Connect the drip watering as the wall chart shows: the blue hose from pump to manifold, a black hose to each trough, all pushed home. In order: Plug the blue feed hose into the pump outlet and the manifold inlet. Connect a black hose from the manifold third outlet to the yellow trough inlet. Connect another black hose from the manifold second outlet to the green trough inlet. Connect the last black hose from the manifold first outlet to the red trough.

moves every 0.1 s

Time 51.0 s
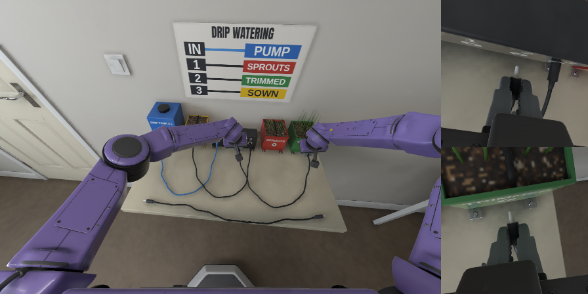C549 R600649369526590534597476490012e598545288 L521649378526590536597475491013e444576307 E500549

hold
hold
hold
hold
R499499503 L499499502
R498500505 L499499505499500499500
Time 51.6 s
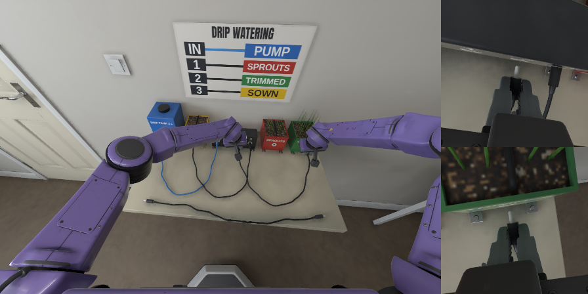C549 R600649371525590535597476491012e598546288 L521650379526589536596476490013e445577307 E500549

R498500508 L500499507
R499500509 L500500508
R500499509 L501499508
R501500507 L500500508
R500499506 L500499507
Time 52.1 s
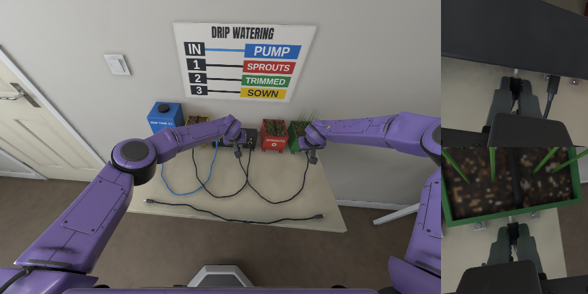C549 R600649374526590534597476491012e597548290 L521650382527590535596475491013e447579307 E500549

hold
hold
R500500504501500499500
hold
hold
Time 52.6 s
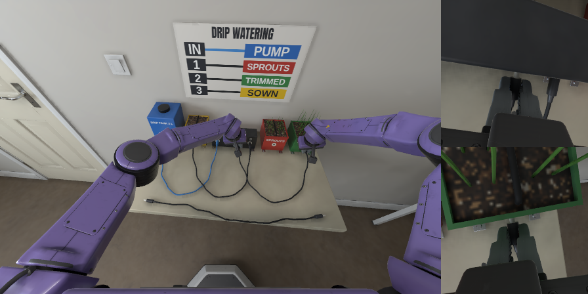C549 R600649375526590534597476490012e596548291 L521650382527590534596475491013e448579307 E500549

hold
hold
R500500506 L500499508
R500500510501500500500 L500499511502499500500
R501501514502500500500 L500500515
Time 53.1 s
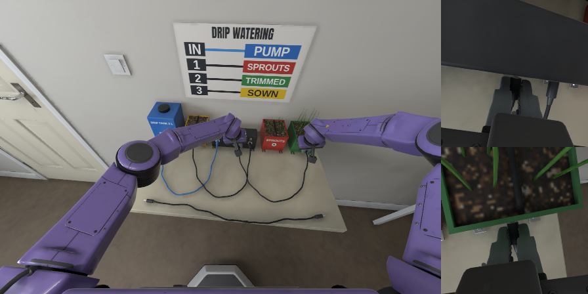C549 R600649375526590534596476490012e596549292 L521650384527590534596475491013e450580307 E500549

R501501516 L501500517503500500500
R501501517503499500500 L501501518
R501501518 L501501519
R501502514
R501501513
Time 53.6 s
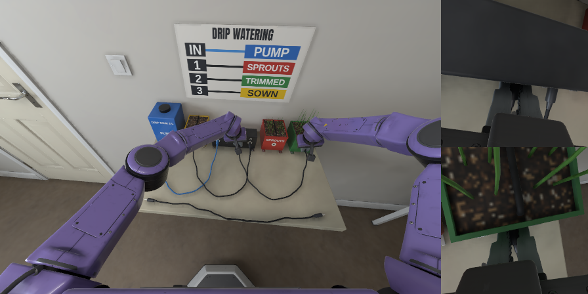C549 R601650379526590534596476490012e596551295 L522650387527590534596475491013e455582307 E500549

R501501509502499500500 L501500511
R500500505501499500500 L500500506
R500500502 L500499503502500500500
R499499499 L499499500
L499499500
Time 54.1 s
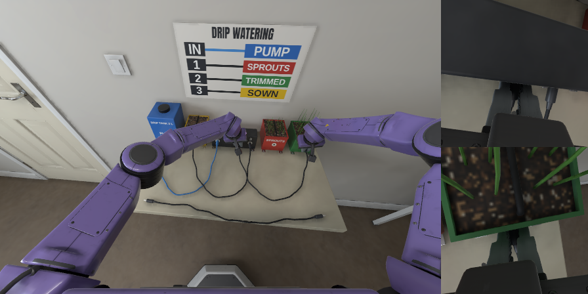C549 R600649376526590535597476490012e596549292 L521650384527590535596475491013e451580306 E500549

L499499500
hold
hold
hold
R499499500500500500514 L499499500500499500513
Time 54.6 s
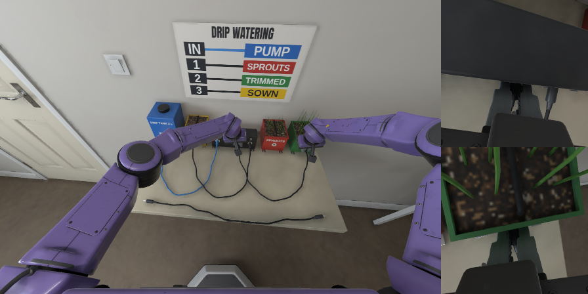C549 R600649376526590535597476490012e596549291 L521650384527590535596475490013e450580306 E500549

hold
hold
R500500499
R500496498 L500495498500499500500
R501489494500502500500 L500487494500497500500
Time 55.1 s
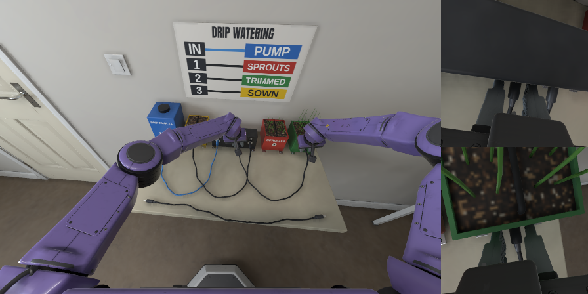C549 R600649376526590535597476490026e596548291 L521649384526590535596475491026e450579306 E500549

R500481488500506501500 L494479488499493501500
R498474480501511502500e500475486 L484474480499487502500
R496475473502515502500 L470476475498481502500
R494482468502518502500 L460483471497478503500
R493489465502519502500 L453491469497476503500
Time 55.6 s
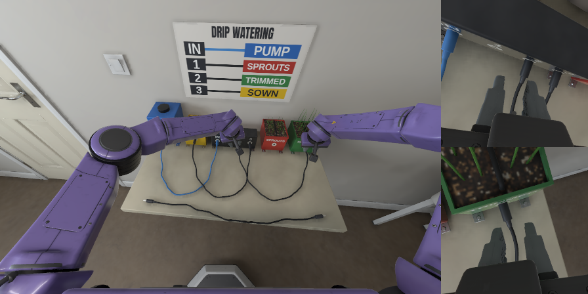C549 R599640368529590533594478475026e596539285 L513640377517591538597477510026e439568307 E500549

R493494463502520503500 L450495468497476503500
R493496462503521503500 L450496468496476503500
R493497461503521503500 L449497467496476504500e466481493
R492498460503521503500 L449498465496475504500e469483492
R492499460502521503500 L448500464496475504500
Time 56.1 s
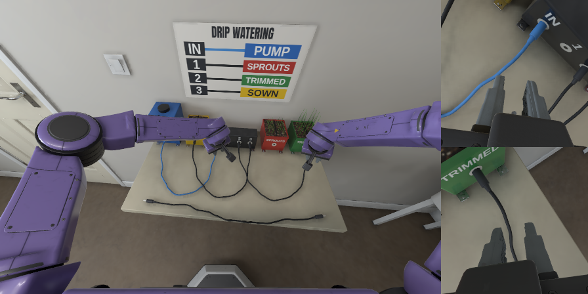C549 R596639352534590527584484448026e596531280 L493639363500593537589482543026e424558305 E500549

R492501459502521503500 L449501463497475504524
R492502458502520503500 L449503462496475504500
R492503457502520503524 L449504461496475504500
R492504456502520503500 L448505460496475503500
R491505456502521503500 L448506460497476503500
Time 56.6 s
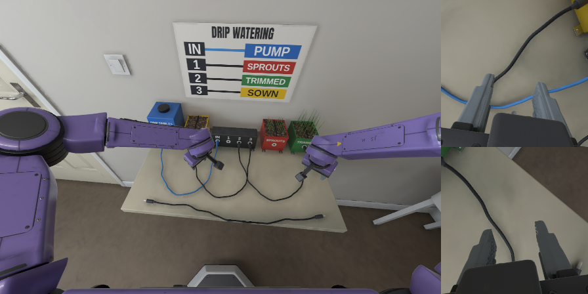C549 R593639335537591520566490425050e596526274 L472640348484594530568489572050e411552300 E500549

R491506456502521503500 L448506459497476504500
R491506456502521503500 L448506459496475504500
R492506456503521503500 L449506459496475504500
R491506455503521503500 L449506459496475504500
R491505455502521502500 L449506458496475504500
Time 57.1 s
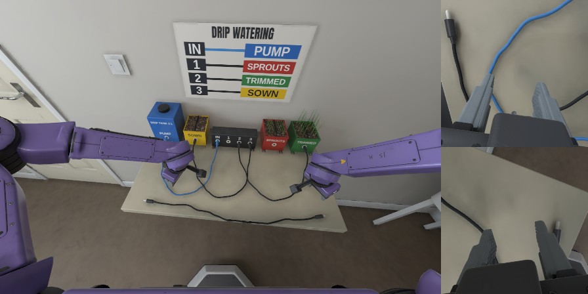C549 R589642316538592512541496409050e598524269 L450642331471594519540494591050e398550292 E500549

R491505457502519502500 L451505460497477504500
R492505462502517502500 L456505464497479503500
R494504469502514502500e503498493 L465504471497483503500
R496503477501511502500e502499495 L474503478498487502500
R497502485500507501500 L483502485498491502500
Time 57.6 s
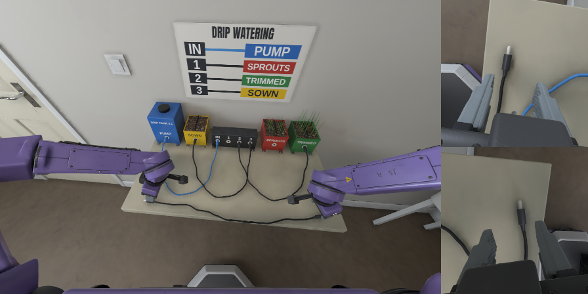C549 R586644302537593507518500402050e599523266 L434644318464593506513499599050e387550284 E500549

R498502492500504501500
hold
hold
hold
R504509500500500500469 L497509500500501500469
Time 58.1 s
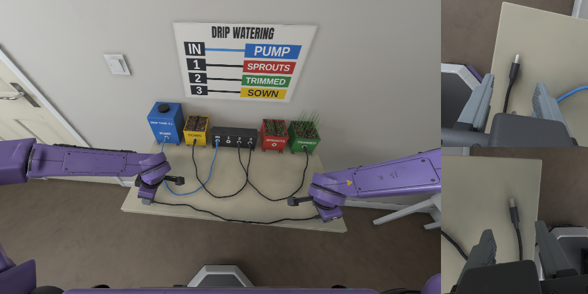C549 R585644299537593505515500401050e600523266 L431644315463593504509500600050e386551282 E500549

R507518501 L494518501500503500500e497511502
R510526501 L492527501500504500500
R511529502 L492530502500504500500
R511528502 L492528501500503500500
R509524501 L494524501500502500500
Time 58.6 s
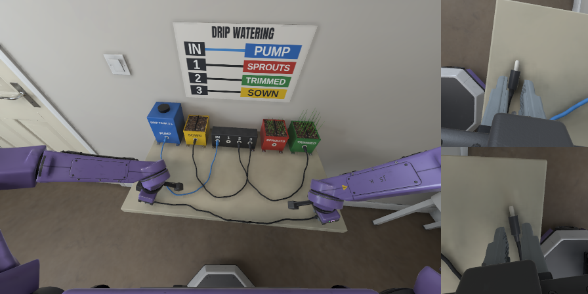C549 R589654300537593505515500401019e601529273 L428654316463593505513500599019e386556284 E500549

R505518500 L496518500
R502512500 L498513500
R500508500 L499508500
R500505500 L500505500
hold
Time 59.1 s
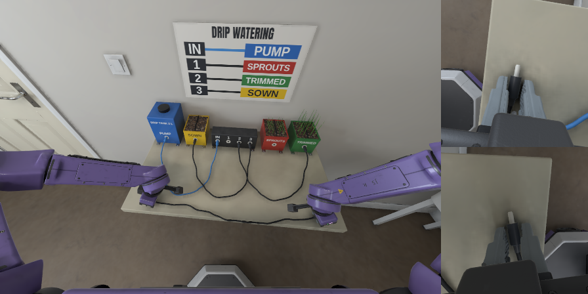C549 R590659300537593505515500401019e602533276 L427659316463593505514500599019e386558286 E500549

hold
hold
R500502500500500500481 L500502500500500500482
hold
hold
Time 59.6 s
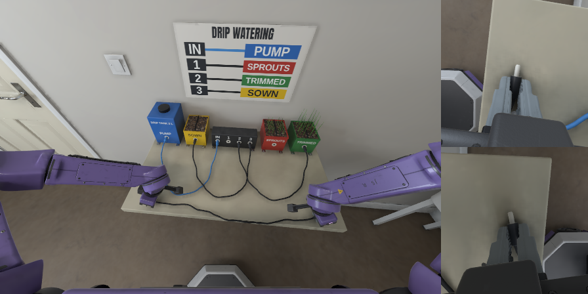C549 R590659300537593506515500401012e601533277 L427659316463593506514500599012e386558286 E500549

hold
hold
hold
R500495507499498500500 L502495507500503500500
R499488513499495500500 L504487514500506499500
R498478522500492500500 L508476524500510499500
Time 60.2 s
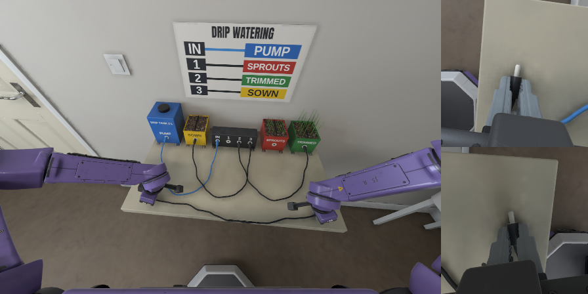C549 R590657302537593506518499402012e601532276 L428657318463593507518500598012e386557285 E500549

R497471527500489500500 L511468530501513499500
R495467534501486500500 L516465535501517499500
R495467539500483500500 L522466539502521498500
R494469543500481500500 L527470541502523498500
R493472545500480500500 L529473541502524498500
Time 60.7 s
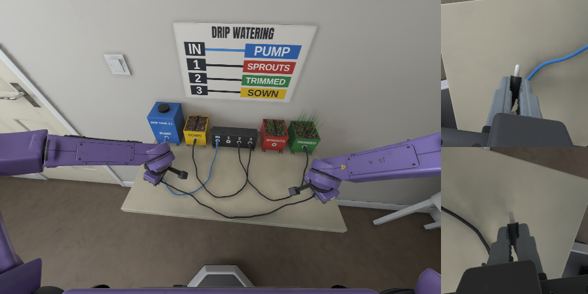C549 R588644317535593514539500408012e598525271 L436643334469593518544498590012e390550286 E500549

R493474545501479500500 L530475540502524498500
R492475544501479501500 L531476539502524498500
R491478543501479501500 L532478538502523498500
R490480542501479501500 L534480537502523498500
R489485541500478500500 L538484536502524498500
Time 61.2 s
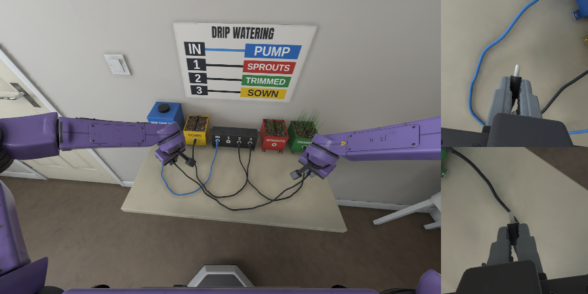C549 R585634336528593525565501424012e597524270 L450634350479593529571494570012e398547291 E500549

R487489540500478500500 L540488534502524498500
R484494539501478500500 L544493531502524497500e521508516
R482499537501479501500 L548498529502524497500e523512517
R480504535501479501500 L553505526502524497500
R478509533501479501500 L558511524502524498500
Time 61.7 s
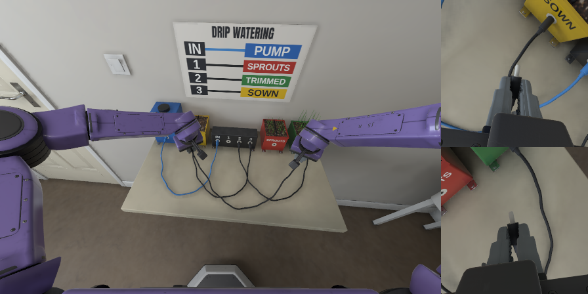C549 R578633351519593532585501447012e597528275 L469632362493593535591491542012e408550297 E500549

R477514531501478501500 L562516521502524498500
R475517530501478501500 L564519520502524498500
R474520529501478501500 L565520519502524497500
R474521528501479500500 L564521518502523497500
R477524528501480500500 L559523519502522497500
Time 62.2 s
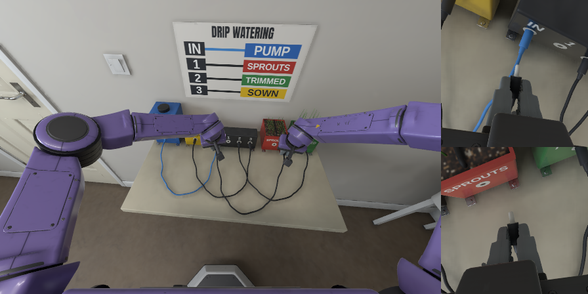C549 R567641364508593537597502476012e595536285 L495640371508593537599488509012e424559305 E500549

R481526527501483500500 L551525519502520498500
R489525524500488501500 L534525520502515498500
R495520521500492501500 L519523520501510499500
R499512516 L507516517501505499500
R500505511 L502508513
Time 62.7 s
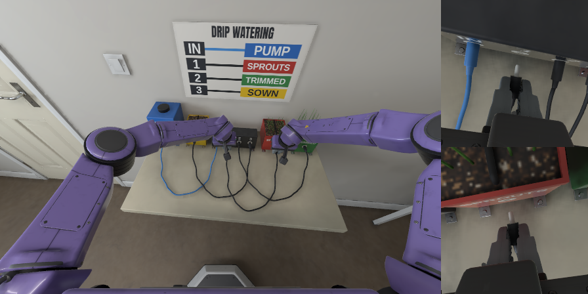C549 R564649373501593537600502490012e593547292 L507649378516592536599486491012e437570307 E500549

R500501506
hold
R500500501
hold
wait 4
R500500502 L500500502
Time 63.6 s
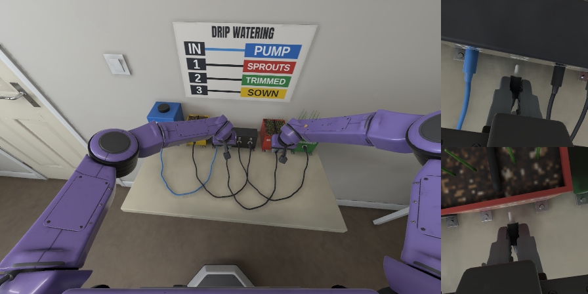C549 R564649374501593537600502491012e592548293 L507649380517592537599486491012e438572307 E500549

R500499504 L500500504499501500500
R500499507 L500501507
R501500508 L500500509
R501500509 L501500509
R501500508501500500500 L501500508
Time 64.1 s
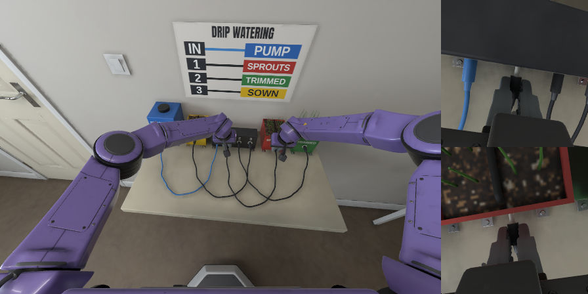C549 R564649377501593537600502490012e592549294 L507649382517592535598486490012e440573307 E500549

L500500506
hold
hold
hold
R501500508 L500501508
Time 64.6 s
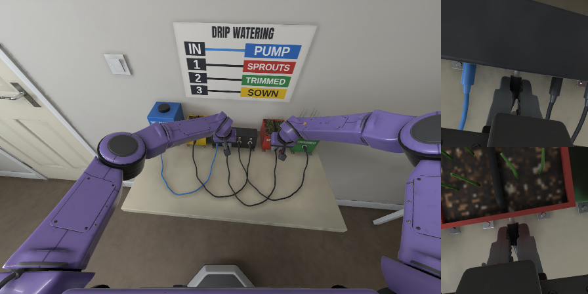C549 R564649378501593537600502491012e592550295 L508649384517592535598486490012e442574308 E500549

R501500512 L500501512502500499500
R502501515502500500500 L501502515
R502501516 L501502515
R502501517503500500500 L501502516503499500500
R502501518 L501502517
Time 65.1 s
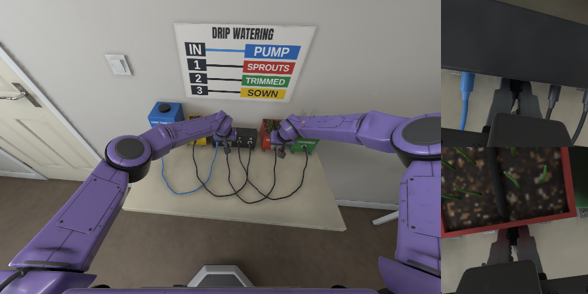C549 R565649382501593538600503491012e591553298 L508649387517592536598485490012e445577309 E500549

R502502516 L501502515
R502502513
R501501509 L500501509502500500500
R501500504501500500500 L500501504501500500500
R501500501 L499500501
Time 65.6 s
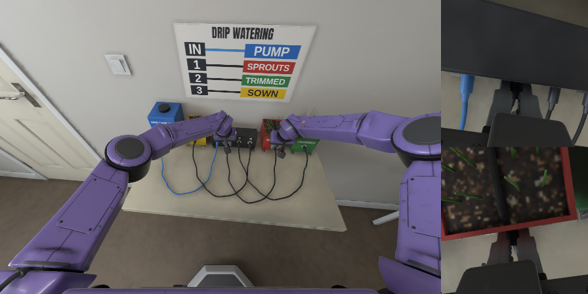C549 R564649381501593537599503490012e591552297 L508649386517592536599486490012e445576308 E500549

R500500499e499492498 L499500499
R500500498 L499500498
L499500498500500500500
hold
hold
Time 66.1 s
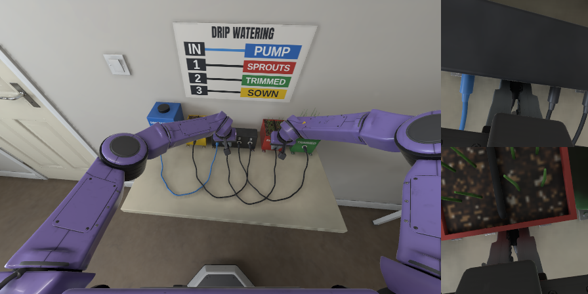C549 R564649379501592538600503490012e591550295 L508649385517592536598485490012e442575307 E500549

hold
R500499499499500499514 L499500499500500500514
hold
R500499499
R500500500500500500500
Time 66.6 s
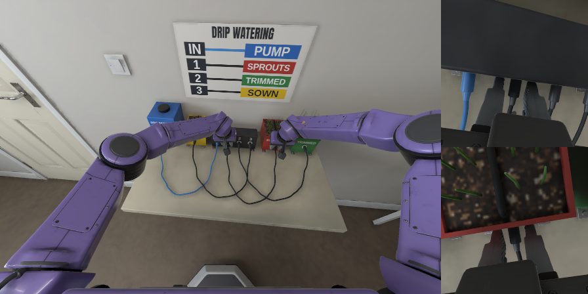C549 R564649379502593538600502490026e590550295 L508649385517592536598485490026e442575307 E500549

R500497499 L500495498
R500490496 L499487494
R499480490 L494477488499500501524
R498472484 L483468480499500502500
R497468476500500500524 L471465473499500504500
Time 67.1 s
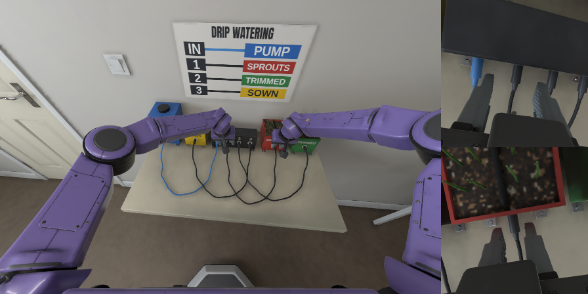C549 R564643376501593538600502491031e592546292 L505642381516592536599487490050e437569307 E500549

R497467467499500499500 L458467467499500505500
R496468460498500499500 L449470464499500506500
R496469457497500499500 L445472463498500507500
R497471457497500499500 L446474465498500507500
R497474461e508475471 L452477468498500507500
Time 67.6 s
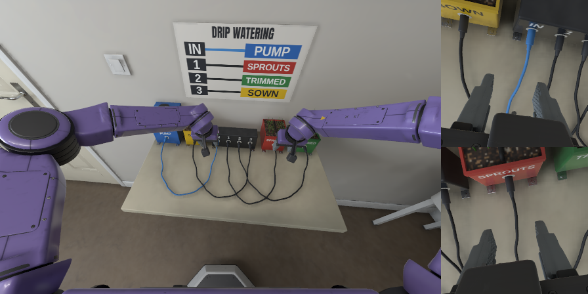C549 R563630360502593536600501491050e598534281 L484630367508593535599495490050e417553302 E500549

R498480468498500499500 L460482474498500506500
R498485475 L470486480
R499491484 L480491488499500503500
L490496494499500502500
hold
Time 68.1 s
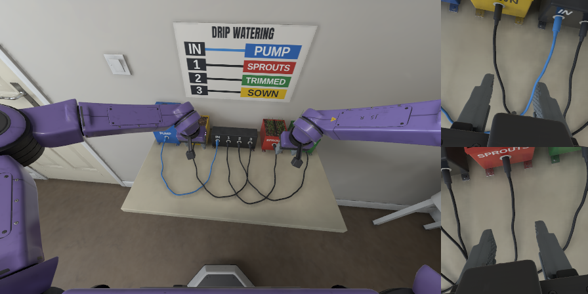C549 R562625352503594535600500491050e599528274 L474625360504594534599500490050e407547296 E500549

L499500499
hold
hold
R500499499
L500500500
hold
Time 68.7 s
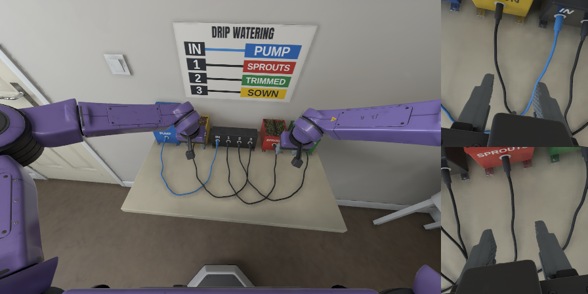C549 R562624352503594535600500491050e599528273 L474625360504594534599500490050e407547296 E500549

hold
hold
hold
hold
hold
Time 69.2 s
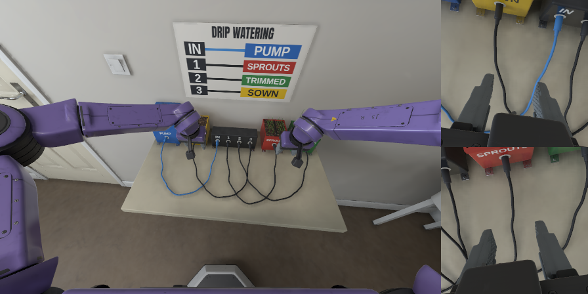C549 R562624352503594535600500491050e599528273 L474625360503594534599500490050e407547296 E500549

hold
hold
hold
hold
hold
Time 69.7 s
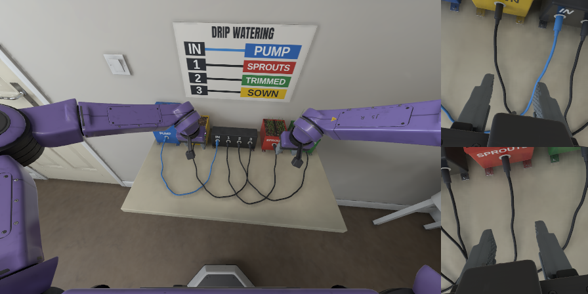C549 R562624352503594535600500491050e599528273 L474625360503594534599500490050e407547296 E500549

done
